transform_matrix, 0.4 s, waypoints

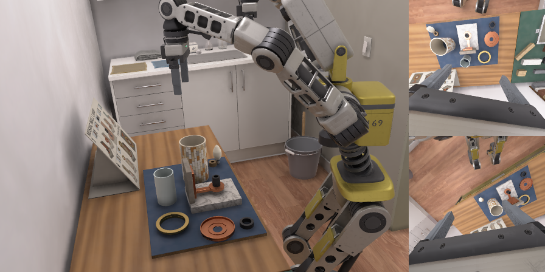R 304 -157 1318, 0 0 -100, 0 100 0, 110. L 500 168 1257, 0 0 -100, 0 100 0, 110. Base. Camera 290 1165 1551, 14 -90 -42, -99 -12 -8
right matrix: -1.000 0.000 -0.001 0.304 0.000 1.000 0.000 -0.157 0.001 0.000 -1.000 1.318; gripper: 0.110
left matrix: -1.000 -0.001 0.001 0.500 -0.001 1.000 -0.001 0.168 -0.001 -0.001 -1.000 1.257; gripper: 0.110
base: 0.000 0.000 0.000

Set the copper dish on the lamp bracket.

right matrix: -1.000 0.000 0.000 0.303 0.000 1.000 0.000 -0.158 0.000 0.000 -1.000 1.318
left matrix: -1.000 -0.001 0.001 0.499 -0.001 1.000 0.000 0.168 -0.001 0.000 -1.000 1.258
base: 0.045 0.005 0.196
